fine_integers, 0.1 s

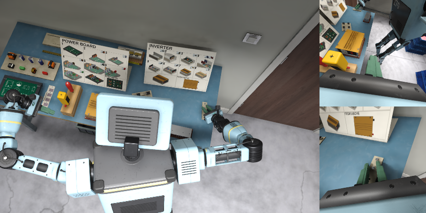R 407 -500 27, 78 24 -57, 30 -95 1, 20. L 414 401 258, -29 -77 -58, -94 35 0, 0. Base. Camera -147 -10 1738, 33 -11 -94, -15 -99 6
40653,-50013,2715,-26436,-4150,-13807,2020,41448,40121,25770,12877,-18668,6709,0,0,0,0

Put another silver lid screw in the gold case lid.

40651,-50022,2728,-26425,-4161,-13817,0,41449,40119,25766,12878,-18666,6707,0,2,15,-1
